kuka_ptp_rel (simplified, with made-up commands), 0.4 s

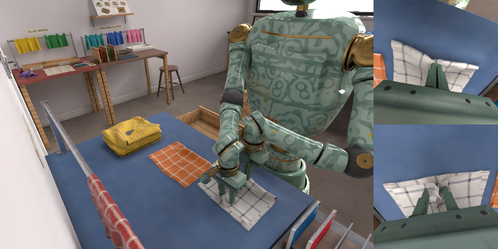R joints 50 -22 -36 45 153 117 -2, 485 76 784, -6 -1 -100, 7 -100 1, 33. L joints 42 21 -65 110 83 -129 120, 374 67 802, 7 0 -100, -6 100 0, 2. Torso joints 323. Base. Camera 904 426 1376, -52 -69 -50, -78 62 -4

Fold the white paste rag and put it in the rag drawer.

R: PTP_REL {A1 1.76, A2 0.53, A3 -1.53, A4 0.28, A5 1.98, A6 -1.99, A7 2.23}
L: PTP_REL {A1 -0.05, A2 -0.01, A3 0.01, A4 -0.06, A5 -0.10, A6 0.08, A7 -0.10}
L: GRIP(0.0)
